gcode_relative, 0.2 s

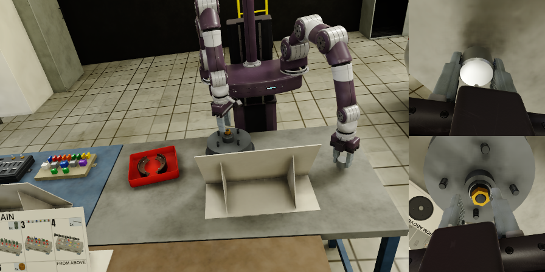R 329 -148 1039, 0 0 -100, -88 48 0, 40. L 455 315 897, 1 -1 -100, -70 -71 0, 42. Base. Camera 1498 -62 1773, -83 -13 -55, -6 99 -15

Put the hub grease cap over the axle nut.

T1 G91 G1 X-3.9 Y-39.0 Z15.4
T2 G91 G1 X-10.1 Y-35.4 Z18.4 A0.0 B0.0 C0.0 S32.1
